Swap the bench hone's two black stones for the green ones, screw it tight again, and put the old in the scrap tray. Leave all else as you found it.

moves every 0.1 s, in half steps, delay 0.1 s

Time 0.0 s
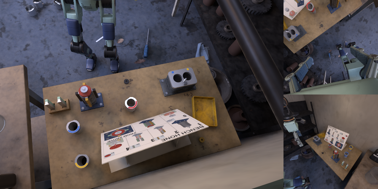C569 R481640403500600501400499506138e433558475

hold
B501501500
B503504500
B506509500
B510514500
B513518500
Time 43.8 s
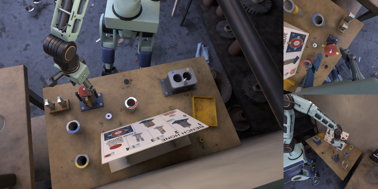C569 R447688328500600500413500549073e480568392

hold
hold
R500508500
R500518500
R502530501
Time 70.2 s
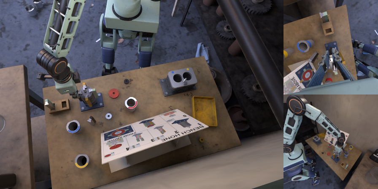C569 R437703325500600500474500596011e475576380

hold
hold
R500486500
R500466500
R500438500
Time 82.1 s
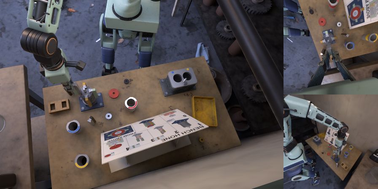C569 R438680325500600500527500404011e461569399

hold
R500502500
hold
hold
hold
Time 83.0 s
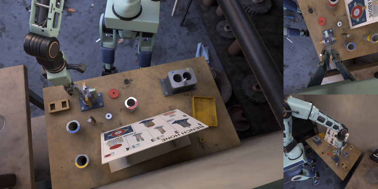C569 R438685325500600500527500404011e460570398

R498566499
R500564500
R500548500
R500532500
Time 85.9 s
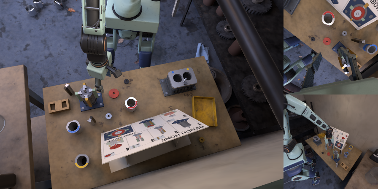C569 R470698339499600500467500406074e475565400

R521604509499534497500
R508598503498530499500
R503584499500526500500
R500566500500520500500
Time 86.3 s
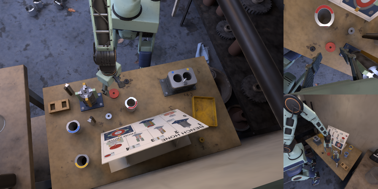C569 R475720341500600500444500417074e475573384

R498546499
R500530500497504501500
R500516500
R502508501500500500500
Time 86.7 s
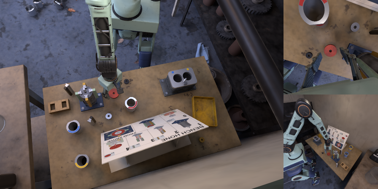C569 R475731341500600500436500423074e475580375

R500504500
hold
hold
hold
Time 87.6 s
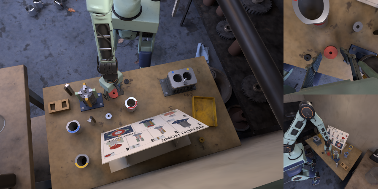C569 R476736341500600500436500423074e475583371

R500504500
hold
R500498500500500500473
R500500500
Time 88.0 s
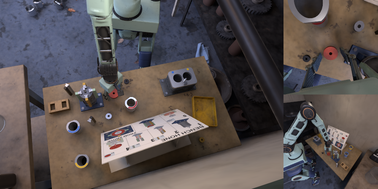C569 R476737341500600500436500423074e475584370

hold
hold
hold
hold
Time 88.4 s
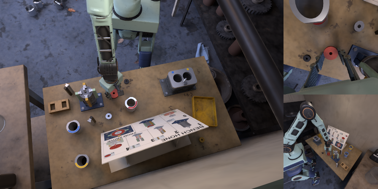C569 R476737341500600500436500423053e475584370

R498502499500500500494
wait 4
R500490500
R500472500
R500444500500496500500
R500420500500494500500
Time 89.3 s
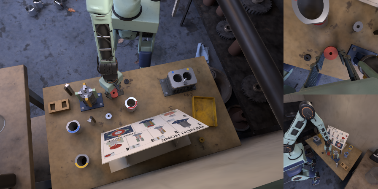C569 R476734341500600500436500423053e475582373

R500404500500494500500
R497398501500494500500
R496398499500494500500
R492400497500494500500
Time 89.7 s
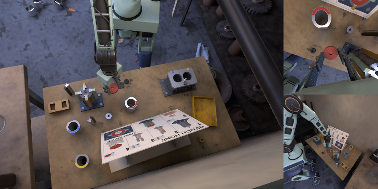C569 R476715341500600499440499420053e476570388

R479404491502492501500
R465408484503492499500
R446422474501492498500
R427442466500492500500
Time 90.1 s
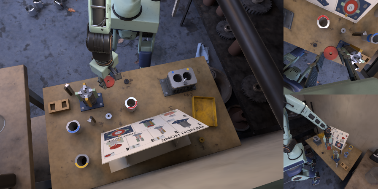C569 R472694340500600500444500417053e478563403

R416462461500494500500
R414480460500494500500
R427494466499494502500
R444504475
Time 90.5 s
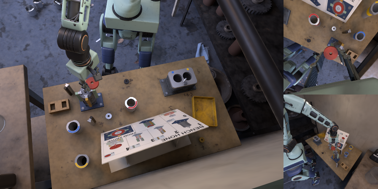C569 R455685332501600500449501414053e473565401

R473514487499498502500
R491520496
R498516499
R502508501
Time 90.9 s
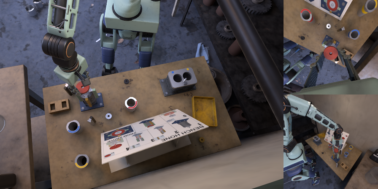C569 R447687328500600500451500413053e468567397

hold
R500500500
hold
R500500500
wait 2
R500500500
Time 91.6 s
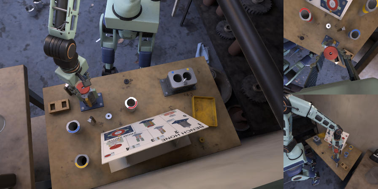C569 R447689328500600500451500413053e468568397

R501504498
R501508498
R500510500
R501510503
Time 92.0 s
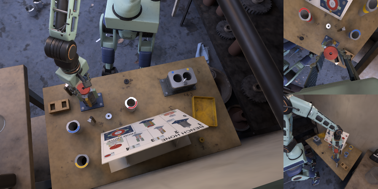C569 R448690328500600500451500413053e468568396

R500510500
R501510498
R500510500
R500508500
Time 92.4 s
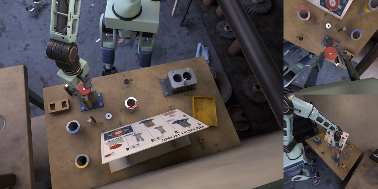C569 R448693328500600500451500413053e467569395

R500508500
R500510500
R500510500
R500508500
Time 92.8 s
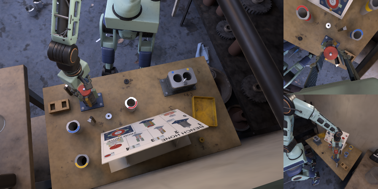C569 R448695328500600500451500413053e467570394

R500508500
R500510500
R500510500
hold
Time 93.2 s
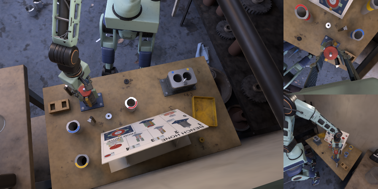C569 R448697328500600500451500413053e466570393

R500502500
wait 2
R500502500500500500514
hold
R500500500
R500496500
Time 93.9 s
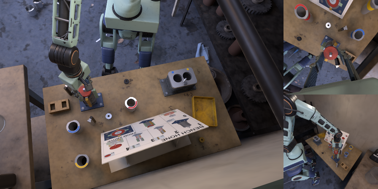C569 R448697328500600500451500413059e466571393

R500486500
R503476499500498500481
R507474497500494500500
R512476489500490500500
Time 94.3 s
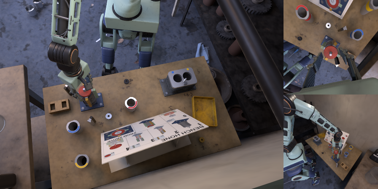C569 R448695328500600500451500413067e467570394

R528486475500482500500
R547494462500474500500
R563502453500468500500
R566510448499466502500
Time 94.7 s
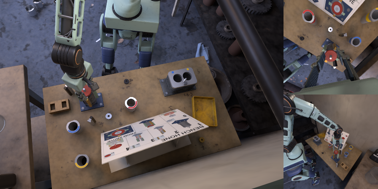C569 R454691323500600500463500407048e468570393

R561524452500466500500
R551536459500464500500
R540552469498464499500
R527562477498466499500
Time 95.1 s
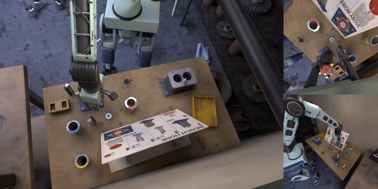C569 R467696313500600501489501401048e469575384

R517572485500466500500
R511582491499466502500
R506586494497466501500
R503584499498468499500
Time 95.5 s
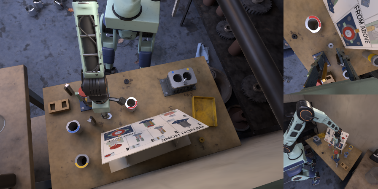C569 R471711309500600501515501401048e467583374

R500568500498474499500
R500552500497482501500
R500536500499490502500
R499528502500496500500
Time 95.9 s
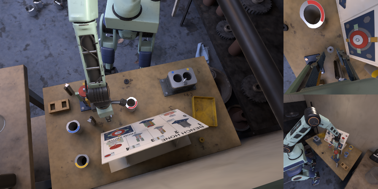C569 R471726309500600500534500406048e464591368

R498516499
R497508501
R500502500
hold
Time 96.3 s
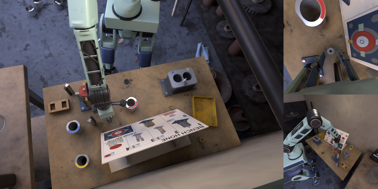C569 R471730309500600500536500407048e463594366

hold
R500512500
R502526501
R502530501
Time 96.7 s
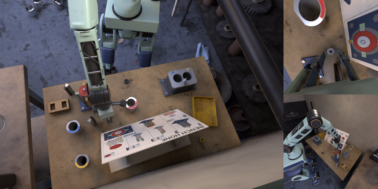C569 R471732309500600500535500406048e463594365

R502526501
R500514500
hold
hold
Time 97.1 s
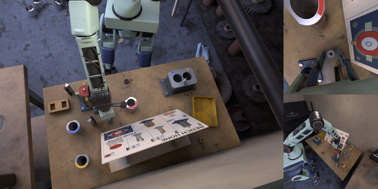C569 R471737309500600500535500406048e463597363

R500500500500500500478
hold
hold
hold
hold
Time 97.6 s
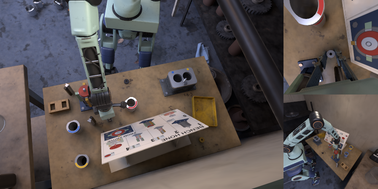C569 R471737309500600500535500406031e463597363

hold
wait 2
R500486500
R500470500
R500446500
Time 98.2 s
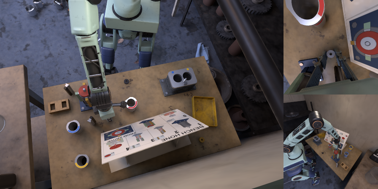C569 R471735309500600500535500406031e463597363

R500422500
R498406503
R496402507
R486402510
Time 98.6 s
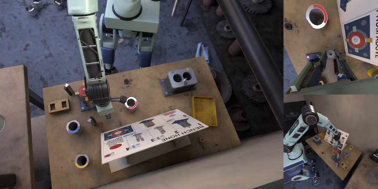C569 R471718310500600499535500406031e464588371

R480404516
R470408523
R459412533
R449422541
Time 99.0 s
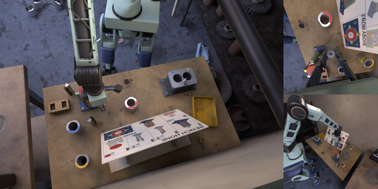C569 R466697314500600499535499406031e464577383

R442434543502500501500
R439446546
R440460547
R450486539
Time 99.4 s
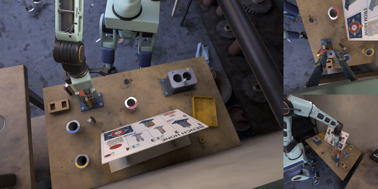C569 R454684323500600500535500406031e464569397

R465510527
R482526512
R494528501
R500520500
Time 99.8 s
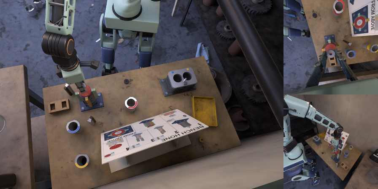C569 R447686328500600500535500406031e463568401

R500510500
hold
hold
hold
R502502501
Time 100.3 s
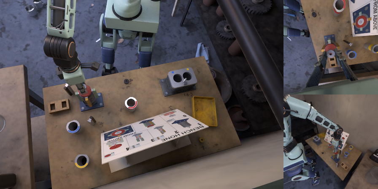C569 R447688328500600500535500406031e462569399

R502506501
R502508501
R500510500
R500510500
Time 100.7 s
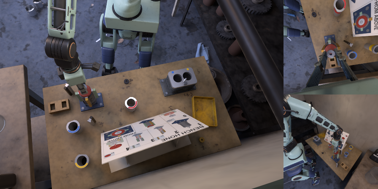C569 R448690328500600500535500406031e462569399

R500510500
R500510500
R500510500
R500510500
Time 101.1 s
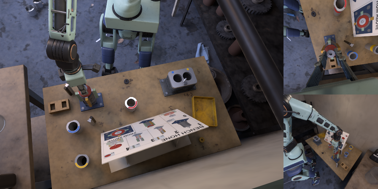C569 R448692328500600500535500406031e461570398

R500508500
R500504500
R500504500
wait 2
R500504500500544500500
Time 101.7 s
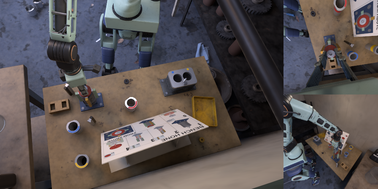C569 R448693328500600500535500406031e460570397

R500504500500588500500
R500504500501608498500
R500504500499608497500
R500504500498610499500
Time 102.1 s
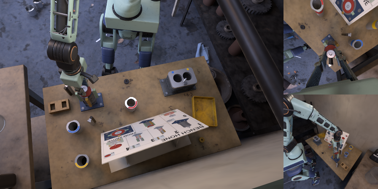C569 R448693328500600500474500403031e464569396

R500504500500608500500
R500504500501612498500
R500504500501608498500
R502504501500608500500
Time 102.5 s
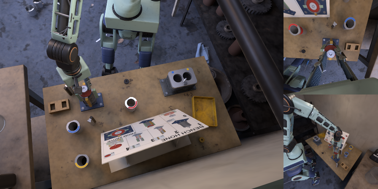C569 R448693328500600500412500452031e469569394

R502504501498608499500
R502504501499612497500
R502504501501610498500
R502504501501610498500
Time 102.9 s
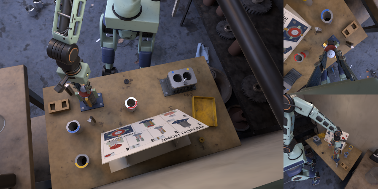C569 R447693328500600500405500530031e474568392

R502504501499608497500
R502504501499608497500
R502504501499610497500
R502504501500608500500
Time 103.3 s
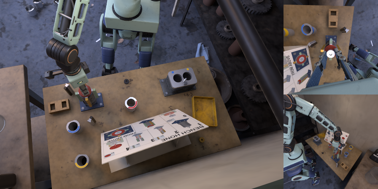C569 R447693328500600500456500590030e478569390

R502504501500608500500
R502504501498610499500
R502504501499608497500
R502504501499608497500
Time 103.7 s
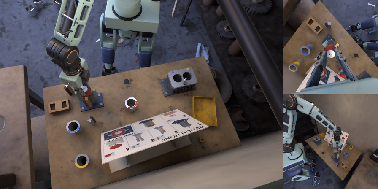C569 R447693328500600500534500594030e483569388

R502504501500612500500
R502504501500610500500
R502504501501610498500
R502504501501610498500
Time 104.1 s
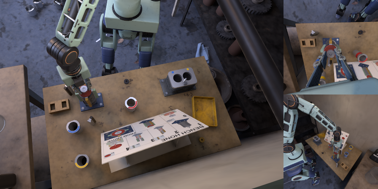C569 R447693328500600499592500539030e488570386

R502504501501600498500
R502504501500564500500
R502504501500524500500
hold
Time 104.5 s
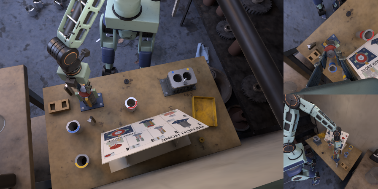C569 R447693328500600500598500482030e493572383

hold
R500500500
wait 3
R500502500500498500510
R502504501500490500500
R502504501500454500500
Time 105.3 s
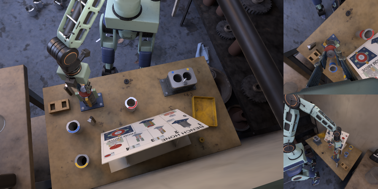C569 R447693328500600500598500482032e493572383

R500500500500414500500
R500498500502398501500
R500498500502394501500
R500500500500394500500
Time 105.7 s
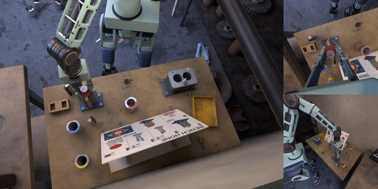C569 R448693328500600500594500535041e490571385

R498500499500392500500
R498500499499396502500
R501500498500396500500
R502498501500394500500
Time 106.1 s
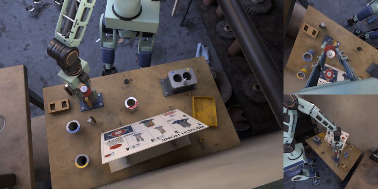C569 R447694328499600500540500592041e484570387

R500498500500394500500
R499500502502394501500
R500500500502394501500
R500500500500394500500
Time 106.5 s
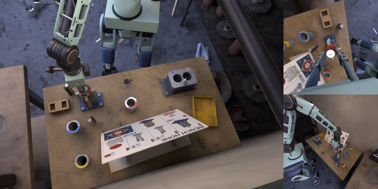C569 R448693328500600500463500593041e480569389

R500500500500394500500
R500500500499392502500
R498500499499392502500
R500500500502396501500
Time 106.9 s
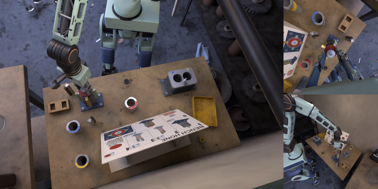C569 R448693328500600500407500538041e475569391

R500500500502394501500
R500500500500392500500
R500500500500394500500
R500500500499394502500
